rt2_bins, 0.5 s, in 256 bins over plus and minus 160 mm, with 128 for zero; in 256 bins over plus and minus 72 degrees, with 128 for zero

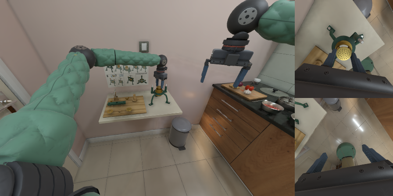R 616 -80 362, 0 0 -100, 0 -100 0, 110. L 893 255 150, 0 1 -100, -45 -90 -1, 46. Camera 146 37 534, 76 34 -55, 41 -91 0

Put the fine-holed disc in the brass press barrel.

0 128 127 128 128 128 128 0 129 128 122 128 128 128 172
